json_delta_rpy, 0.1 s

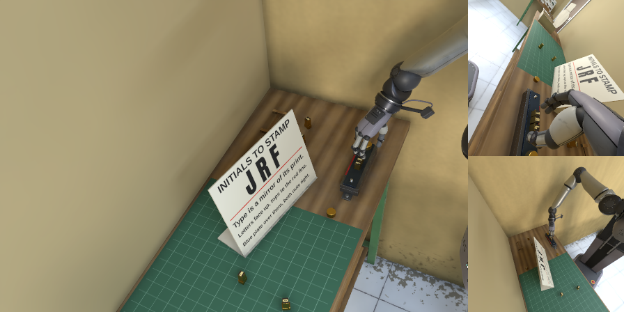R 254 -420 89, 0 -1 -100, 76 65 0, 44, tips 12 11 105, 20 67 105, 5 67 105, -8 34 55. Base. Camera 325 428 1023, 22 -64 -74, -98 -18 -13

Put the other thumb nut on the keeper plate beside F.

{"arm": {"position": {"x": 14.1, "y": 22.6, "z": -0.6}, "rotation": {"roll": -0.1, "pitch": -0.1, "yaw": 5.4}}}
